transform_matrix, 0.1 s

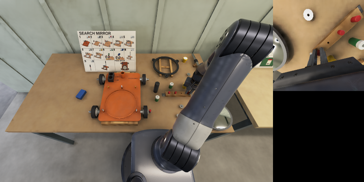R 434 -209 40, 0 0 -100, 50 87 0, 12. Base. Head 0 57. Camera 10 153 716, 54 0 -84, 0 -100 0
matrix: -0.866 0.500 0.000 0.434 0.500 0.866 -0.002 -0.209 -0.001 -0.002 -1.000 0.040; gripper: 0.012
base: 0.000 0.000 0.000
head: -0.001 0.996

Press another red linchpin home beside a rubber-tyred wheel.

matrix: -0.874 0.485 0.000 0.436 0.485 0.874 0.007 -0.208 0.004 0.006 -1.000 0.068; gripper: 0.000
